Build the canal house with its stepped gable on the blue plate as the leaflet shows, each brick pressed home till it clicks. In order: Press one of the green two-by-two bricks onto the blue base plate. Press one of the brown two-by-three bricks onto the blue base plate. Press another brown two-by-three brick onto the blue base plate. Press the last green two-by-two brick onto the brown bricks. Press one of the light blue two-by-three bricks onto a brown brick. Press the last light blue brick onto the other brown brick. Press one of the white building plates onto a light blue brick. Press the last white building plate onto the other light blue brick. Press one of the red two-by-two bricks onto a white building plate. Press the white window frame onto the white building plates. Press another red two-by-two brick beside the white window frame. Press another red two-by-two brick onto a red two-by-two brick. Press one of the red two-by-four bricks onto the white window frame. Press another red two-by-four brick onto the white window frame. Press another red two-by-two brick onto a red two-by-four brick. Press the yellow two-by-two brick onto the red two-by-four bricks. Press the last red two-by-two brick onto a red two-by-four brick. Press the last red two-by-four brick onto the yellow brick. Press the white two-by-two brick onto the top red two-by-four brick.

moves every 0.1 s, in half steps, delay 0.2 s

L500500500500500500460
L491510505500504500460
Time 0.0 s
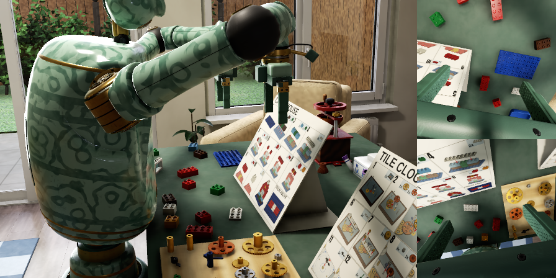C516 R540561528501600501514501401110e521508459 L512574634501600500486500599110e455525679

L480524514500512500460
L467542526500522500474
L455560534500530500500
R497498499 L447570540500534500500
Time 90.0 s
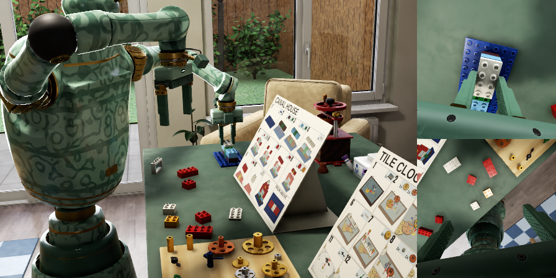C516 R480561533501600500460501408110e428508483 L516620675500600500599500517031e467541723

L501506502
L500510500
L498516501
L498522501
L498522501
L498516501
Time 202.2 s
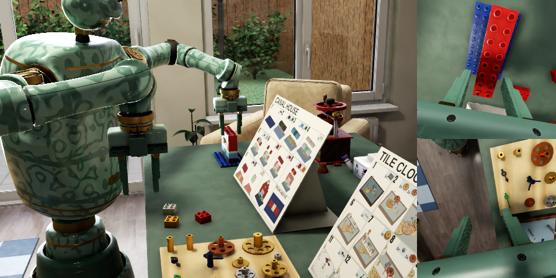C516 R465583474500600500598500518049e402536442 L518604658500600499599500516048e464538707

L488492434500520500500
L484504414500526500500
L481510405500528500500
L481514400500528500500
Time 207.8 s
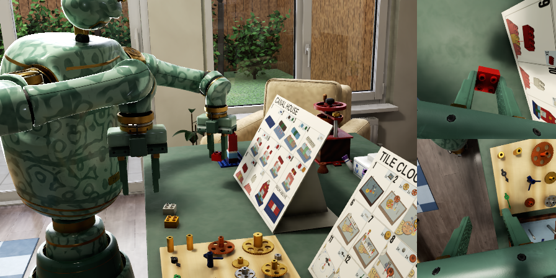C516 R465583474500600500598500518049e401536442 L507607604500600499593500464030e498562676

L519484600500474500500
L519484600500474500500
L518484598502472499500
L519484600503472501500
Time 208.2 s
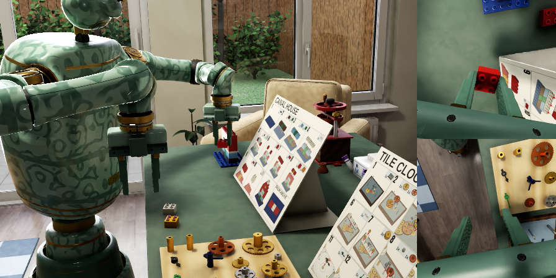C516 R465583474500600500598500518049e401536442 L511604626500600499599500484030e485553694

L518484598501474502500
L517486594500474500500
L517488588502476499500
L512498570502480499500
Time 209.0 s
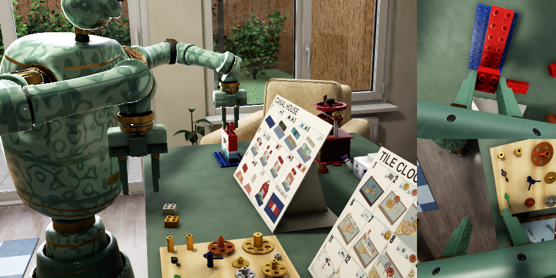C516 R465583474500600500598500518049e401536442 L518601659500600499599500516030e464537707

hold
L498504501
L498510501499500498500
L498510501
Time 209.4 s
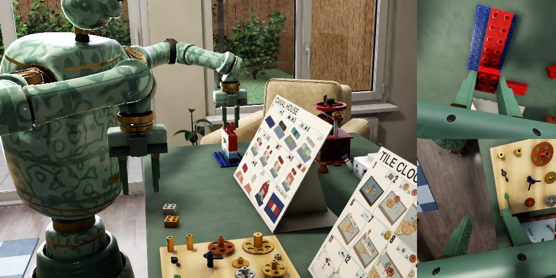C516 R465583474500600500598500518049e401536442 L518601659500600500599500516030e464538707

L497508499
hold
L502500499
hold
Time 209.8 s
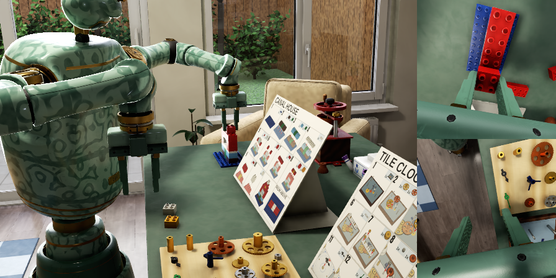C516 R465583474500600500598500518049e401536442 L518603659500600499599500516030e464537707

hold
L499500503
hold
L498500501
L497500499
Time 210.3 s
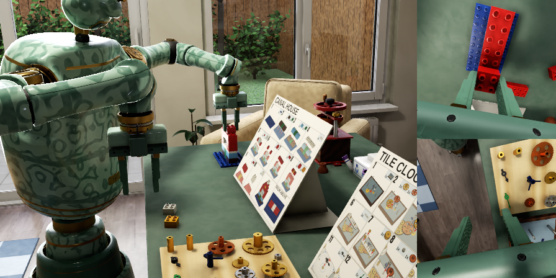C516 R465583474500600500598500518049e401536442 L518603659500600499599500516030e464538707

hold
L499500498
L499504498
L500510500
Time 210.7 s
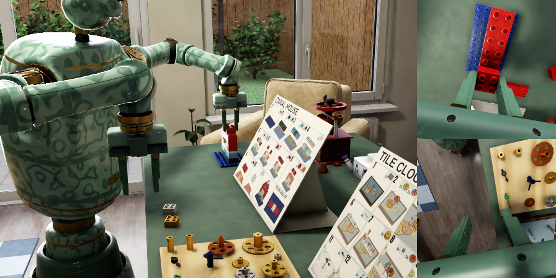C516 R465583474500600500598500518049e401536442 L518603659501600499599500516030e464538707

L498514501
L499520503
L499516503
L499514503
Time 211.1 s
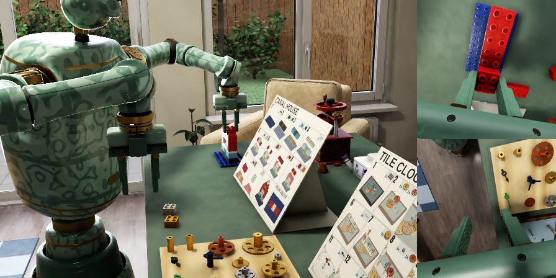C516 R465583474500600500598500518049e401536442 L518604658501600500599499516030e464538707

L499504503
L498492501
L500490500
L500492500
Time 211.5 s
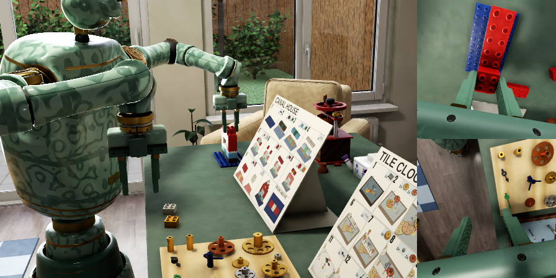C516 R465583474500600500598500518049e402536442 L518604659500600499599500516030e464538707

hold
hold
L498502501
L498506501500500500518
hold
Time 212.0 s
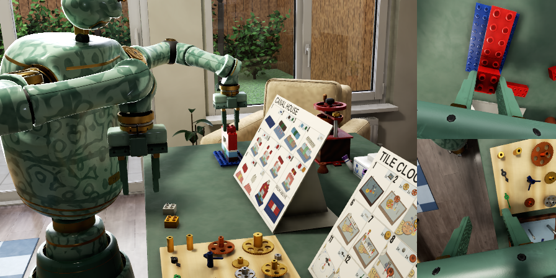C516 R465583474500600500598500518049e401536442 L518603659501600499599500516030e464538707

hold
hold
L500496500
L500476500
L499458496
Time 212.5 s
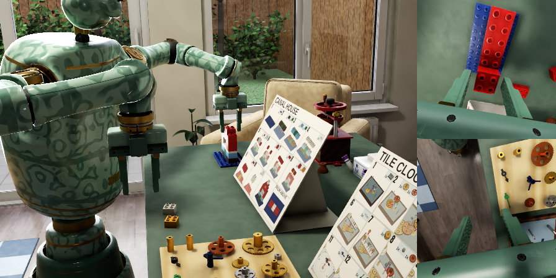C516 R465583474500600500598500518049e401536442 L518604659500600499599500516048e464538707

L493466481500502500500
L486482463500504500500
L479500440500504500500
L472514421500506500500
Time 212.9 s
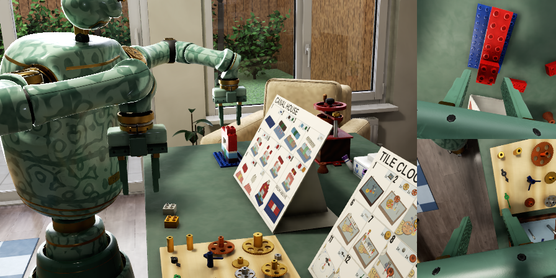C516 R465583474500600500598500518049e401536442 L517597656501600499599499515048e465538706

L468524412500506500500
L467528408500508500500
L466526406500508500500
L466524406500506500500e565554447
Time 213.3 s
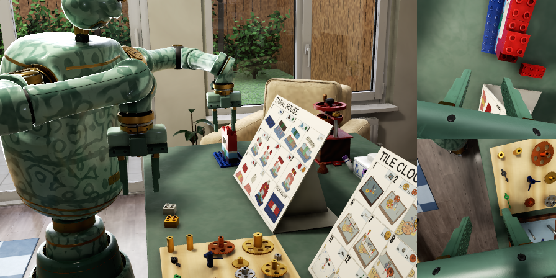C516 R465583474500600500598500518049e402536442 L511601638501600500599499511048e476548701

L465522404500506500500e568546437
L465518404500508500500
L465514404500508500500
L466510406498506501500
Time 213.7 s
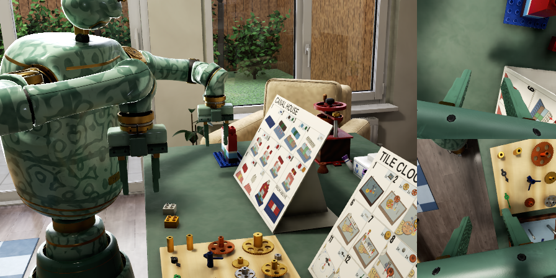C516 R465583474500600500598500518049e402536442 L503606617501600500600499505048e491559686

L465506404498506501500
L465502404500506500500
L465504402500508500500
L465506404498508501500e531520392
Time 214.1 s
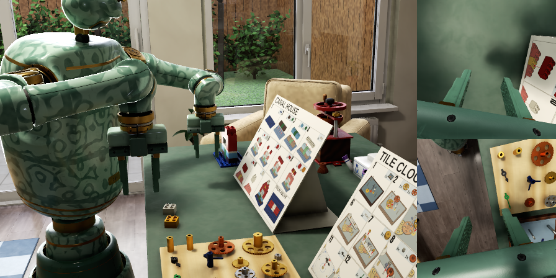C516 R465583474500600500598500518049e402536442 L495608596501600500600499500048e504564665

L466510406498506501500e519522394
L465514404498506501500e510520393
L465516404497508499500e502518394
L466520406499508498500e494520400
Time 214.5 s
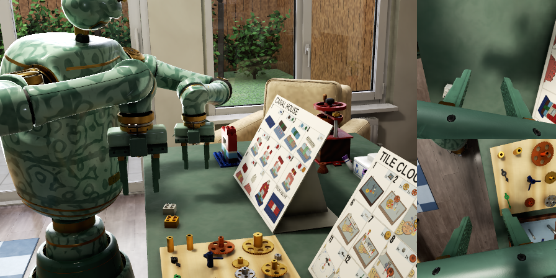C516 R465583474500600500598500518049e402536442 L487610575500600501600500495048e509568640

L467522408500506500500e484524401
L467524408498506501500
L468526412498508501500
L470526417498508501500
